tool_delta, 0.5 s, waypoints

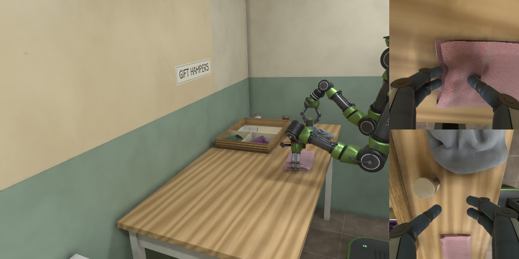R 690 582 1893, -5 100 2, 91 5 -41, 42, tips 0 -30 145, 12 29 147, -12 29 147. L 480 698 1493, 2 100 5, 43 -5 90, 42, tips 0 32 145, 12 -28 146, -12 -28 146. Base. Camera 1500, -2 29 96, 100 8 0

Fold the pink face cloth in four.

R500500500500500500499t500500500i500499499m500500500 L500480496518499500482t500491500i500509501m500508501 B500500500
